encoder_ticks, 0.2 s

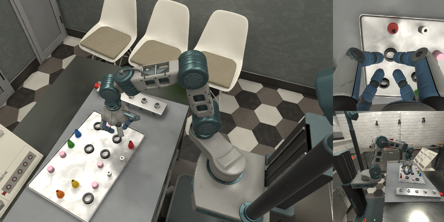R joints 38 -53 12 105 0 62 -23, 540 -8 107, 0 0 -100, 79 62 0, 33, tips 0 -26 158, 26 0 158, 0 26 157, -26 0 157. Torso joints 583. Base. Camera 228 496 993, 13 -59 -79, -96 -28 5
2477,1446,2183,3248,2053,2758,1784,33,0,-26,158,26,0,158,0,26,157,-26,0,157,583,0,0,2048

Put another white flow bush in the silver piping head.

2409,1425,2181,3252,2046,2758,1878,33,0,-27,157,26,0,158,0,26,158,-27,0,157,583,0,0,2048
